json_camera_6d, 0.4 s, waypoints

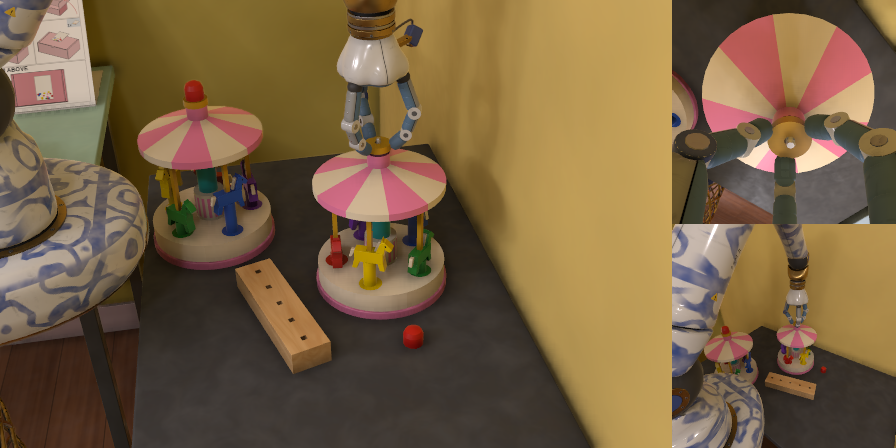R 53 -116 1134, 5 83 55, 35 50 -79, 29, tips 0 -19 147, 22 14 147, -19 12 147. Base. Camera 759, -4 -84 -55
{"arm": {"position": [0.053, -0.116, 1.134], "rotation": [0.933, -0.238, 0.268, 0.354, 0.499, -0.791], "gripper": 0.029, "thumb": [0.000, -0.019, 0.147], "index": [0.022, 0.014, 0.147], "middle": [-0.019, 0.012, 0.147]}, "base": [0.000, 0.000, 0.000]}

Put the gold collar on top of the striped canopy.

{"arm": {"position": [0.054, -0.112, 1.137], "rotation": [0.933, -0.237, 0.269, 0.354, 0.492, -0.796], "gripper": 0.027, "thumb": [0.000, -0.019, 0.146], "index": [0.022, 0.013, 0.147], "middle": [-0.019, 0.012, 0.147]}, "base": [0.000, 0.000, 0.000]}
